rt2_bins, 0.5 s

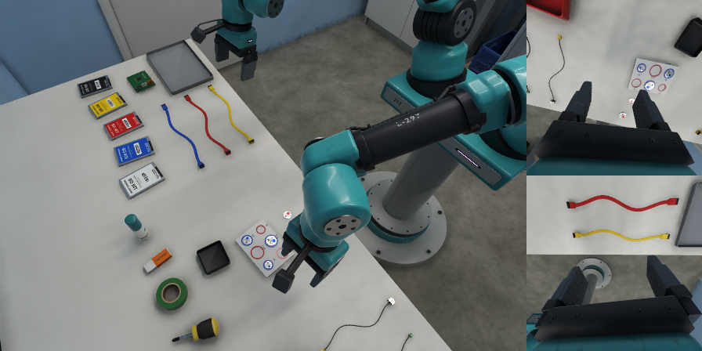R 662 -356 174, 18 3 -98, 16 -99 0, 94. L 805 153 123, 19 3 -98, 15 -99 0, 66. Camera 967 275 702, -29 -47 -83, -84 54 -1

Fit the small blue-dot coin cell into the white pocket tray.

0 128 128 128 128 128 128 1 86 175 140 128 128 128 1
